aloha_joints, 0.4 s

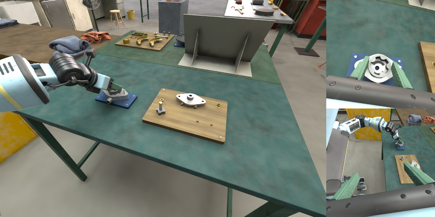R joints 114 48 -21 120 -57 91 -6, 345 -166 397, 14 81 -57, 98 -4 19, 110. L joints 110 60 -82 96 -115 48 30, 671 337 70, 69 -17 -70, -24 -97 0, 55. Torso joints 375. Camera 207 18 422, 72 16 -68, 22 -98 0
[1.921, 1.053, -1.439, 1.678, -2.013, 0.844, 0.518, 0.50, 1.994, 0.843, -0.360, 2.088, -0.989, 1.582, -0.109, 1.00, 0.375]

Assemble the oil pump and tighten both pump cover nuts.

[1.915, 1.055, -1.439, 1.681, -2.022, 0.838, 0.523, 0.41, 1.993, 0.843, -0.360, 2.089, -0.989, 1.582, -0.109, 1.00, 0.375]
